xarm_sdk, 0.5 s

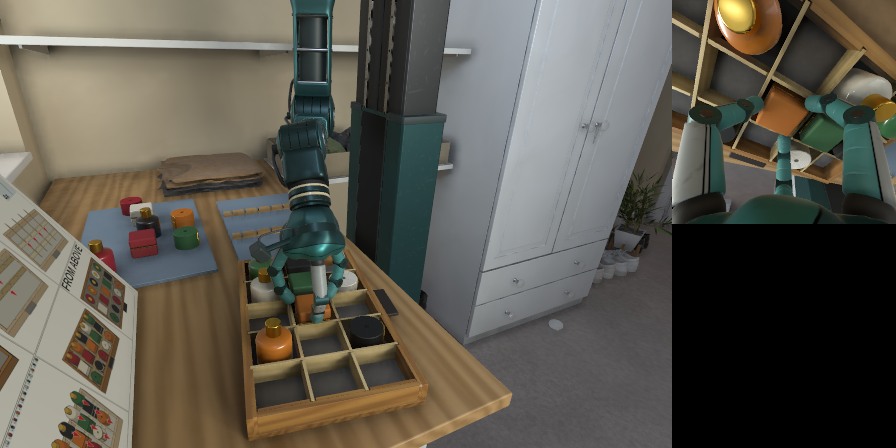R 198 297 812, 0 0 -100, -17 -99 0, 58, tips 0 -36 152, 32 19 152, -33 19 152. Base. Camera 382 768 1179, -39 -82 -42, -91 42 3
arm.set_servo_cartesian([198.1, 296.8, 812.2, -179.9, 0.0, -9.9])
arm.set_gripper_position(332)
arm.move_thumb(0.0, -36.3, 151.8)
arm.move_index(32.2, 18.6, 152.2)
arm.move_middle(-32.9, 19.0, 152.2)
base.move(0.0, 0.0, 0.0)

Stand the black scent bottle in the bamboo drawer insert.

arm.set_servo_cartesian([198.1, 296.9, 827.0, -179.9, 0.0, -9.9])
arm.set_gripper_position(353)
arm.move_thumb(0.0, -38.8, 151.8)
arm.move_index(34.0, 19.5, 152.2)
arm.move_middle(-33.5, 19.3, 152.2)
